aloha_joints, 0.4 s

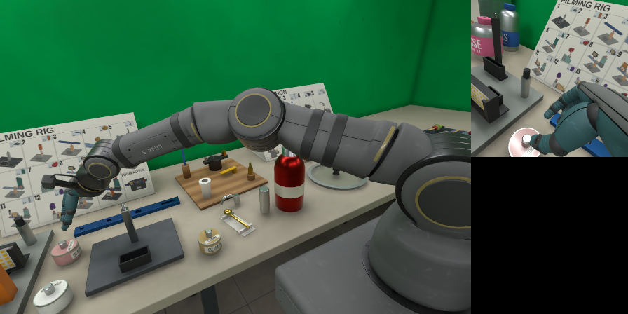R joints -31 70 41 47 121 -28 -109, 508 542 99, -13 52 -84, 97 24 0, 17, tips 12 19 104, 13 59 105, 6 37 62. Torso joints 508. Base. Camera -58 337 415, 84 -36 -40, -42 -90 -8
[-0.540, 1.226, 0.722, 0.817, 2.120, -0.480, -1.905, 0.21, 0.012, 0.019, 0.104, 0.013, 0.059, 0.105, 0.006, 0.037, 0.062, 0.508, 0.000, 0.000, 0.000]

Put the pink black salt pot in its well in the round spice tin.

[-0.535, 1.246, 0.734, 0.810, 2.119, -0.466, -1.931, 0.21, 0.012, 0.019, 0.104, 0.013, 0.059, 0.105, 0.006, 0.037, 0.062, 0.509, 0.000, 0.000, 0.000]
